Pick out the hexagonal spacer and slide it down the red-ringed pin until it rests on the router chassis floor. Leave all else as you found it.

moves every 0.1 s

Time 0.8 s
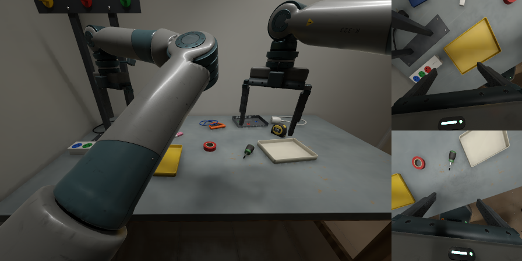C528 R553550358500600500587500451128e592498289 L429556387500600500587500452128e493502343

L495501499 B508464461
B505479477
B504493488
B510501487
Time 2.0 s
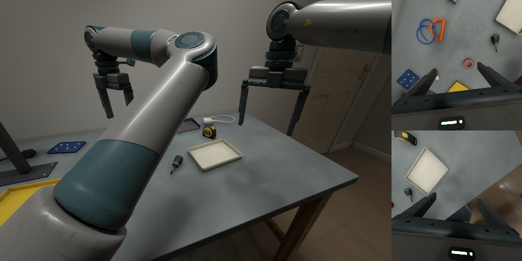C528 R553550358500600500587500452128e594498285 L429557387500600499587500452128e496502340

B536504460
B526503471
B514502483
hold
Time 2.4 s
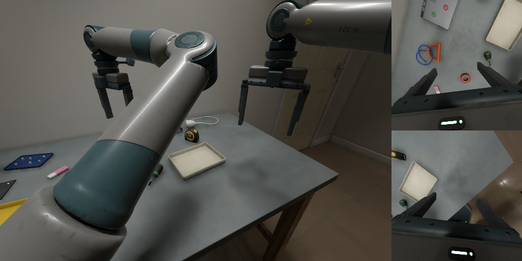C528 R553550358500600500587500452128e596498285 L428557387500600499588500452128e498502341

hold
hold
hold
hold
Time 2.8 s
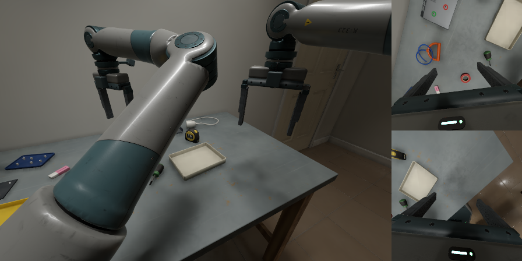C528 R553550358500600500587500451128e596498287 L429557387500600500588500452128e499502343

R501499499 L490501499500496500500
L476503497500492500500
L459507497500487500500
L448510497500484500500
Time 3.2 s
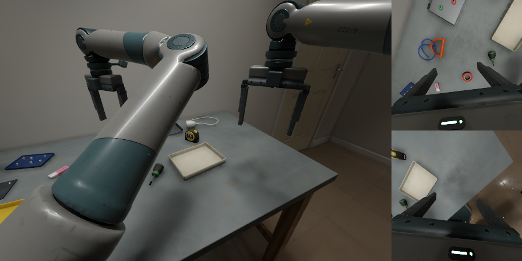C528 R553550358500600500587500451128e596498286 L420559387500600499592500460128e495503346

L441512498500482500500
L437513497501481500500e452507523
L436513497501480501500e449506521
R500499498 L436512496501480501500
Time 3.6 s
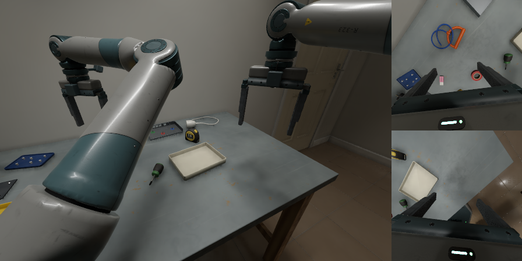C528 R553550358500600500587500451128e596498286 L399563387500600500598499482128e479504353

L437512497500480501500
L437513497500480501500
L437513497500480500500
L436513497501480500500
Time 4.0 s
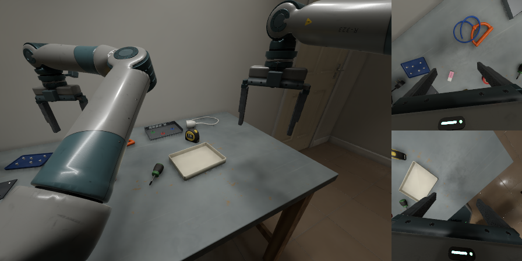C528 R553550358500600500587500452128e596498286 L380567386500600499600500503128e460508359

L436513497501480501500
L437514497501480501500
L438516497501480501500
L439519497501480501500
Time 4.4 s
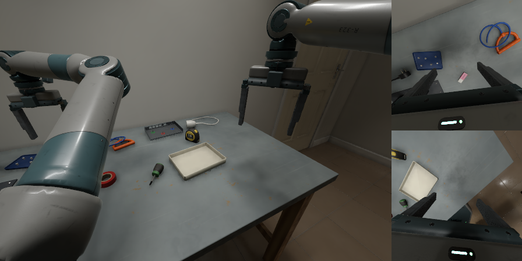C528 R553550358500600500587500451128e597498286 L356573385501600499596500529128e439513361

L439523497500480501500
L441526497501480501500
L444531497501480501500
L448534498501480501500
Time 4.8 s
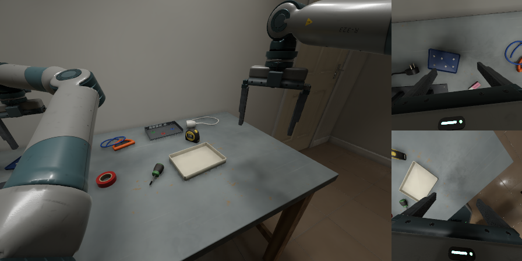C528 R553550358500600500587500451128e597498286 L336583385500600499586500551128e419521360

L457535498501482500500
L467532499501485500500
L479523498501490501500
L488515499501494501500
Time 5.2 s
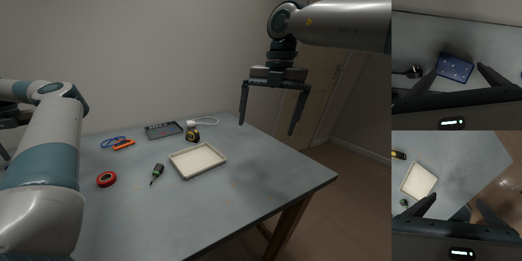C528 R553550358500600500587500452128e597498286 L326594384500600499576500564128e406529357

L495507499501497501500
L498502499
hold
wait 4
L501497498
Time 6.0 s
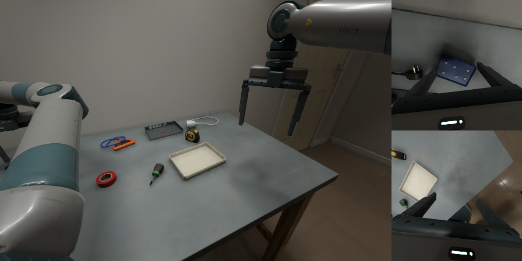C528 R553550358500600500587500451128e597498286 L324595384500600500575500566128e405530357

hold
hold
hold
hold
L504500493500504500460
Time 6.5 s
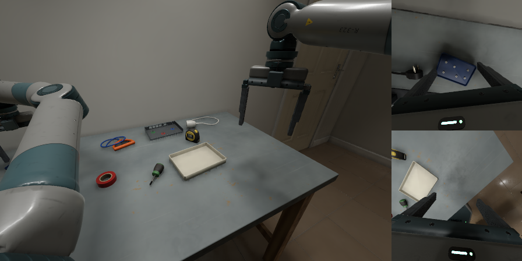C528 R553550358500600500587500451128e597498286 L325595384500600500575500566128e405530357

L508500487500508500460
L511501482500511500460e515492505
L511501481500511500460e514493505
L510501483500512499460e512494503
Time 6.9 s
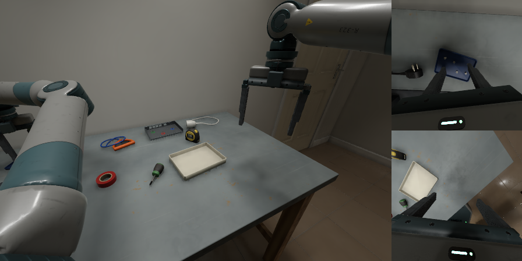C528 R553550358500600500587500451128e597498286 L327595380500600500582500558053e410528358

L508502485500511499467e509498503
L506504490e506500502
L503506495499504500500
L501508498
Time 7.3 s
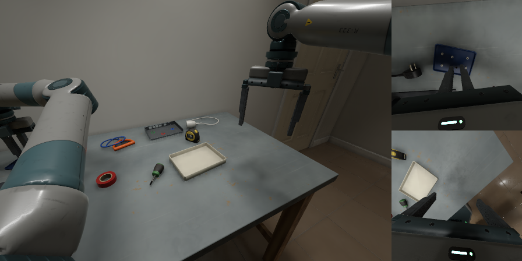C528 R553550358500600500587500451128e597498286 L329597376501600500587499549020e412527359

L500508499
L500507498
L500505498
hold
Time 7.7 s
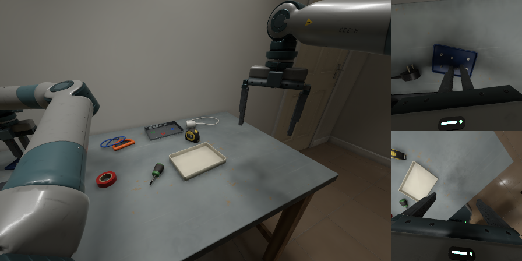C528 R553550358500600500587500452128e597498286 L329600376500600499587500549020e412528360

hold
hold
L501499499501500500480
hold
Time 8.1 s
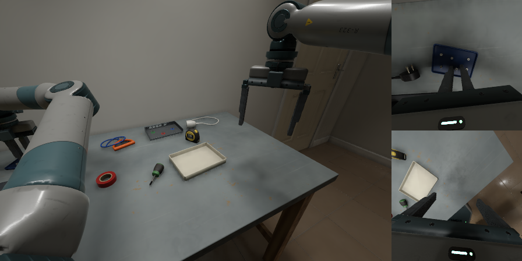C528 R553550358500600500587500451128e597498286 L329600376500600499587500549014e412529360

hold
L500498499500500500500
hold
hold
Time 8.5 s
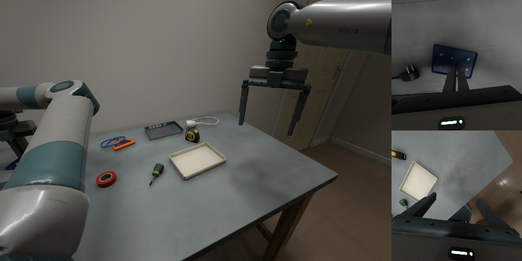C528 R553550358500600500587500451128e597498286 L329600376500600500587500549007e412529360

hold
L505489501
L510479504
L523469511500501500500
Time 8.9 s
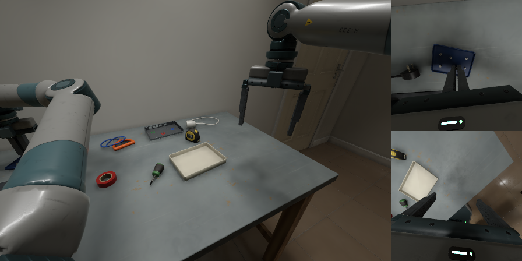C528 R553550358500600500587500451128e597498286 L331597377500600500587500549007e413527360

L535466517500502500500
L548470524500505500500
L556478528500507500500
L561488531500509500500
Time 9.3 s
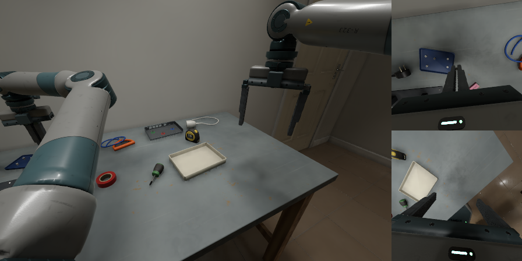C528 R553550358500600500587500451128e597498286 L347587386500600500590500544007e426522362

L563494532500509499500
L564497533500509499500
L564498532500509499500
L565499532500509500500
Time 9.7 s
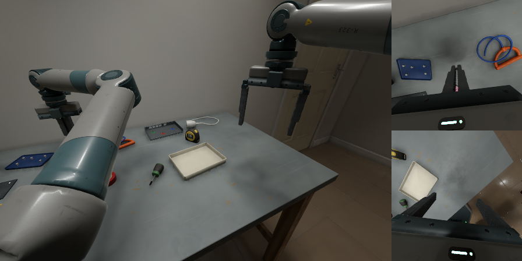C528 R553550358500600500587500451128e597498286 L365587396500600500594500535007e444522365

L565498532500509500500e548502501
L564498533500509500500
L564498533500509499500
L564499532500509499500
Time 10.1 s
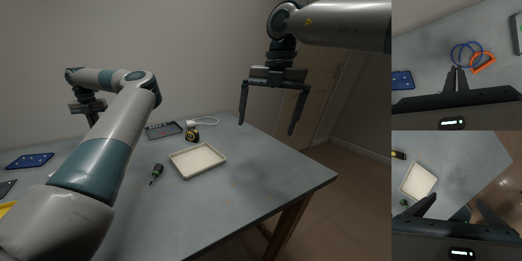C528 R553550358500600500587500451128e596498286 L387587407500600500597500525007e460523365

L564499532500509499500
L564498532500509500500
L564498533500509500500
L564499533501509500500
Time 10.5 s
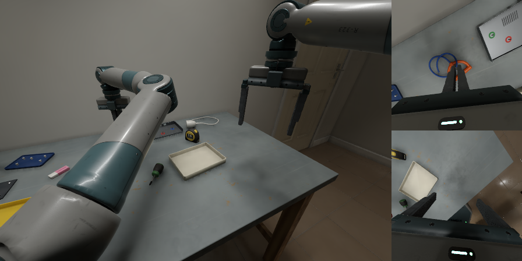C528 R553550358500600500587500451128e596498286 L411587420500600499599501513007e473525364

L564499532501509499500
L564499532501509499500
L564499532501509499500
L564502532501509500500
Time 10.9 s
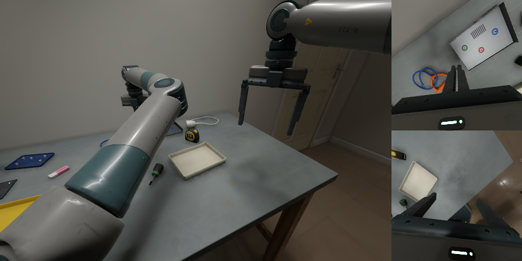C528 R553550358500600500587500451128e596498286 L432587432500600499600500503007e481527362

L563505532501509500500
L555509527500508499500
L544512522500506499500
L530512514501504499500
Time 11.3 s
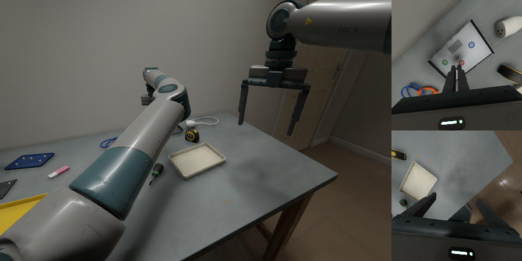C528 R553550358500600500587500451128e596498286 L450590441500600499600500494007e483531363

L518510508501503499500
L509505503
hold
hold
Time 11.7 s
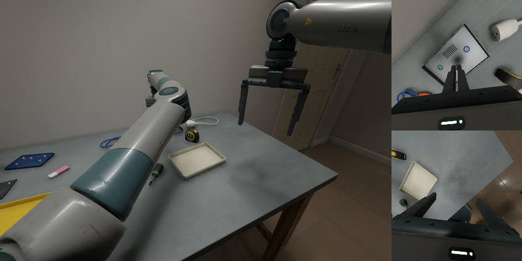C528 R553550358500600500587500452128e596498286 L454593443500600499600500492007e483533363

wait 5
L500498498
hold
hold
hold
L500499498
hold
hold
hold
L500499498
L501500496
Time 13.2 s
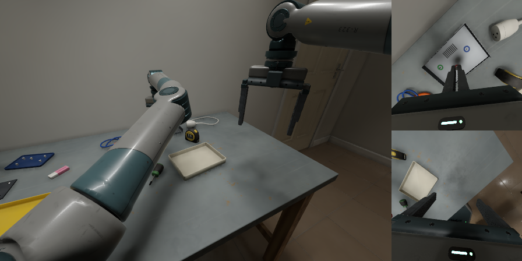C528 R553550358500600500587500451128e596498286 L453593442500600499600500492007e483533363

L501502494
L501503493
L501503494
L500503494
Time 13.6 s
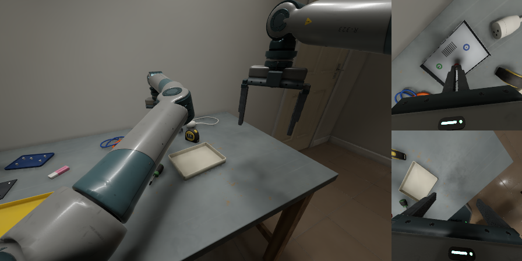C528 R553550358500600500587500451128e596498286 L454594441500600500600499492007e485533362

L500504495
L500504496
L500505497e500502500
L501505498
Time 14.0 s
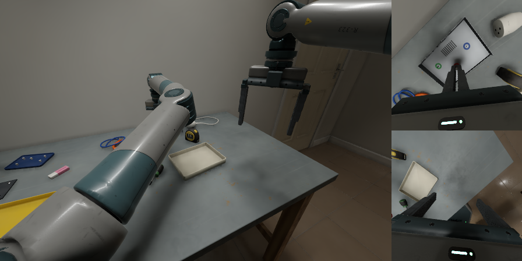C528 R553550358500600500587500451128e596498286 L454596440500600500600500492007e487534362

L501505498
L501505498
L500505498
L500506498
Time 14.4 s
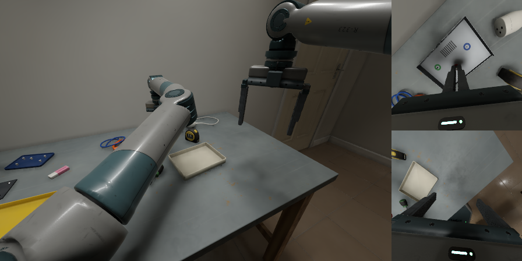C528 R553550358500600500587500451128e596498286 L454598440500600500600500492007e487535362

L500505499
L500505499
L500504499
hold
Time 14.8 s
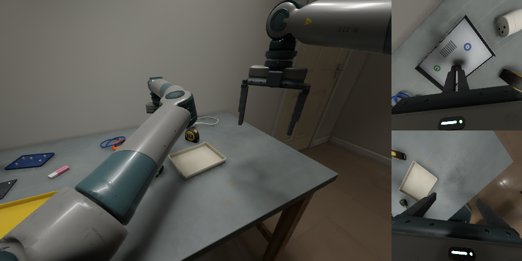C528 R553550358500600500587500451128e596498286 L454600440500600500600500492007e488536362

hold
L500500498500500500519
hold
hold
